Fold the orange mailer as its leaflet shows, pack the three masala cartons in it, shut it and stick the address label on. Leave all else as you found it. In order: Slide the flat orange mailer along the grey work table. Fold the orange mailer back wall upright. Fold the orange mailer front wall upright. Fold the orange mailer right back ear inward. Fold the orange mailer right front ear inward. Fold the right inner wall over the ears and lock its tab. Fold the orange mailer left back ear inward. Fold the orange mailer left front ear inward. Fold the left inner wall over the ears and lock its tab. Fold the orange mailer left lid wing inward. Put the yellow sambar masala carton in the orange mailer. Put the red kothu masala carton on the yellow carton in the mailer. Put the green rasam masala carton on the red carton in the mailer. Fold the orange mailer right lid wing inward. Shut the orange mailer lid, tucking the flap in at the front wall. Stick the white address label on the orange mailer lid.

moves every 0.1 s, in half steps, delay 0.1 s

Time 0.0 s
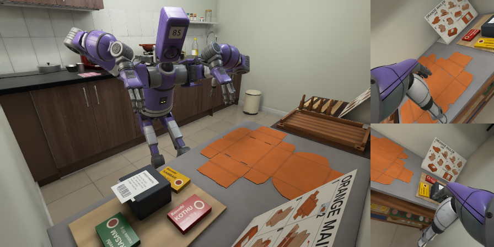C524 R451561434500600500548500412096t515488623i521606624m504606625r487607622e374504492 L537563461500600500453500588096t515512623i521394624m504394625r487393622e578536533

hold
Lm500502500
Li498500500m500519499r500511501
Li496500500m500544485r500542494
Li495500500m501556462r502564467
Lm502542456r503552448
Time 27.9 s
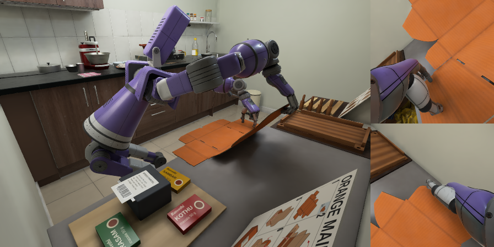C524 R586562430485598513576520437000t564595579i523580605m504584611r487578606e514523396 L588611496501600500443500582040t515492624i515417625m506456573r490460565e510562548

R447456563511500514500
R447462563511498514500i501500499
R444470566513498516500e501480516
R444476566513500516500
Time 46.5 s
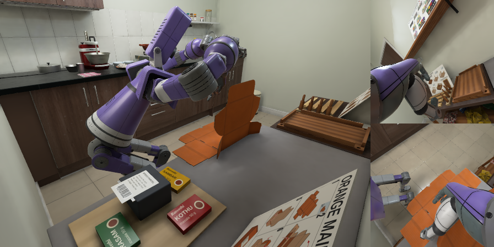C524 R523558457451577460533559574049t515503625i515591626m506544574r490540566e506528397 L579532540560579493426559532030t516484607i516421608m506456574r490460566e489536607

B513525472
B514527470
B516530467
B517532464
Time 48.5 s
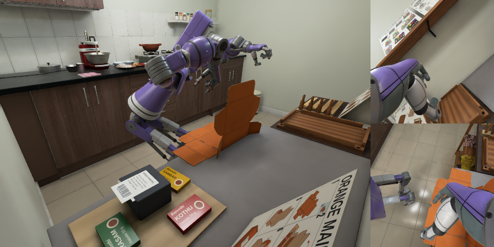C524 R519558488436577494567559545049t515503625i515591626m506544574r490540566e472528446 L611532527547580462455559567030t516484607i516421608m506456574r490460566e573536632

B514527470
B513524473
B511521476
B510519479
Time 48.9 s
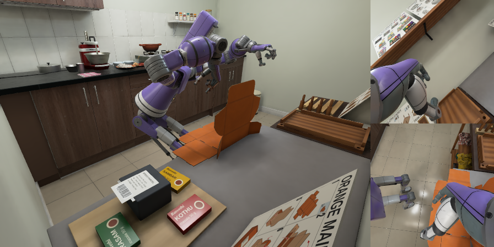C524 R520558493436577499571559539049t515503625i515591626m506544574r490540566e470528455 L615532524544579458462559571030t516484607i516421608m506456574r490460566e586536632

B508516483
B507513486
B505510489
B503506493
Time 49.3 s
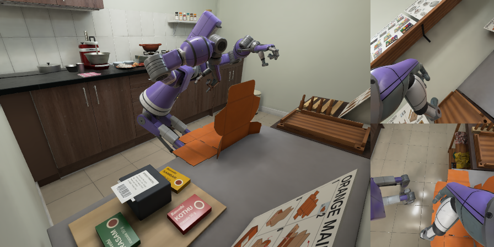C524 R521558496436577502573559535049t515503625i515591626m506544574r490540566e469528460 L618532522541579456465559573030t516484607i516421608m506456574r490460566e592536631

hold
hold
R514506475507496487500 L485538479507502501500
R529512452511494475500 L469576460511504503500
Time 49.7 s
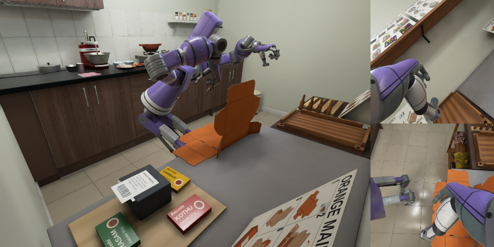C524 R521558496436577503573559534049t515503625i515591626m506544574r490540566e469528460 L618532521541579455466559573030t516484607i516421608m506456574r490460566e593536631

R533520437513492468500 L459596450513504504500
R532522435510492468500 L456590456511504503500e506526460
R530524431506492466500 L449588460511506503500e503520460
R529528427504492465500 L447586463511506503500
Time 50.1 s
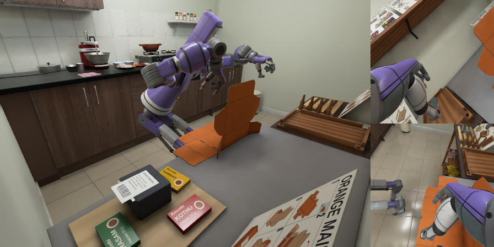C524 R529562484454588508581539543049t515503625i515591626m506544574r490540566e465538458 L610550512538584461467552579030t516484607i516421608m506456574r490460566e595541623

R526536421502492465500 L441584463511506503500
R523544415499494465500 L437584464508506503500
R520548415496494467500 L431580467506508503500
R516550417493494470500 L427578471506508503500e496534456
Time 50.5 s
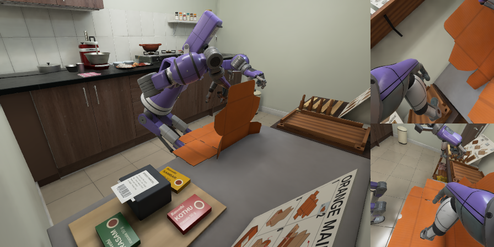C524 R536571465480598507586514548049t515503625i515591626m506544574r490540566e459550458 L595571504534588466470544584030t516484607i516421608m506456574r490460566e595550612

R510556419490494473500 L422572473506510503500e493530456
R506556427487496476500 L420566475504510504500e490534456
R505534456492498486500 L415562480501510504500e489538457
R502514484 L410562482500510506500e486544457
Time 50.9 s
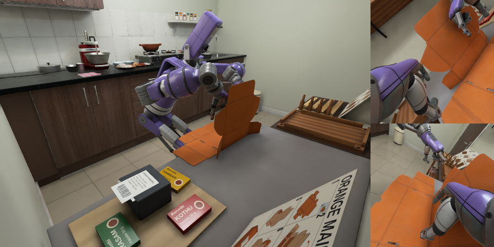C524 R539583449499600501586501551049t515503625i515591626m506544574r490540566e456558459 L578586498529590467475541588030t516484607i516421608m506456574r490460566e593557602

R500500500499500499500 L407554485500510506500e483544457
L404548488497510506500e479540456
L400542489496512507500e478540457
L400536492496512507500e476542459
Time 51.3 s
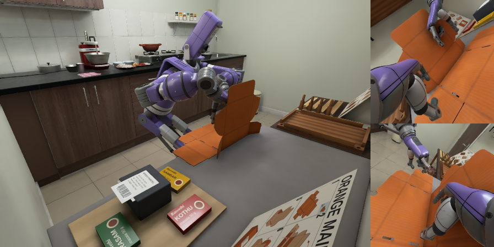C524 R539583448500600500586500551049t515503625i515591626m506544574r490540566e456558459 L560596495524590464479541589030t516484607i516421608m506456574r490460566e590564595

L398530496494510508500e472542460
L393524499491510511500e463562463
R500500500 L391516503490512513500e452592471
L402510506491510511500e449592480
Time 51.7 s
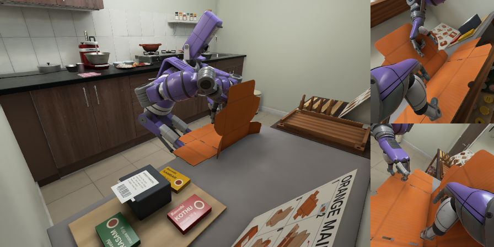C524 R539583448500600500586500551049t515503625i515591626m506544574r490540566e456558459 L535603494514589457484545588030t516484607i516421608m506456574r490460566e581581585

L441504505493506507500
L479500501
hold
hold
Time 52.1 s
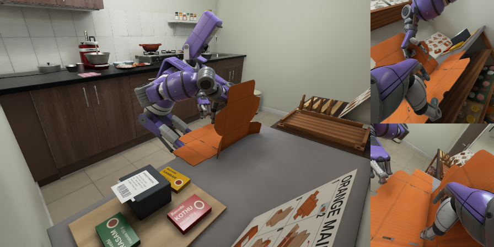C524 R539583448500600500586500551049t515503625i515591626m506544574r490540566e456558459 L524604495508588453485547587030t516484607i516421608m506456574r490460566e577587584

L500500500
hold
R501524499 L503516497e493520507
R501566496 L509546492e481554521
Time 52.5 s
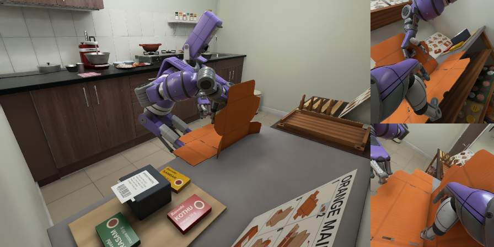C524 R539585448500600500586500551049t515503625i515591626m506544574r490540566e456558459 L524605494508588453485547587030t516484607i516421608m506456574r490460566e576589584

R500596494 L517562483e473570530
R501602496 L527558473e479550524
R501590499 L529542469e490520513
R500562500 L526520472500502500500
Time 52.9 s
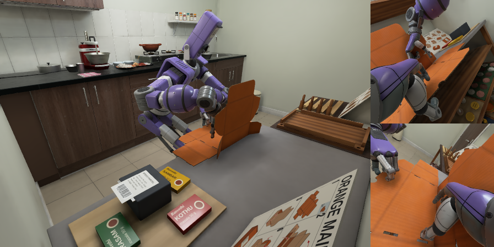C524 R539605447500600500586500551049t515503625i515591626m506544574r490540566e454563461 L529617489508588454485547587030t516484607i516421608m506456574r490460566e572599589

R499534499 L519506482
R500516500500502500500
L501500499
hold
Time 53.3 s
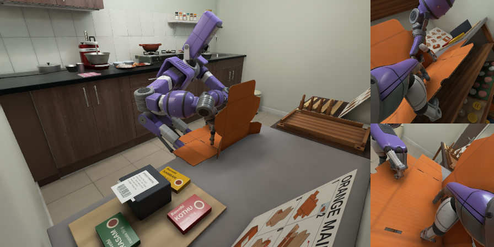C524 R539610447500600500586500550049t515503625i515591626m506544574r490540566e453564461 L531617487508588454486547587030t516484607i516421608m506456574r490460566e573598588

hold
R499504499
R499514499
R500518500499500499500
R499518501
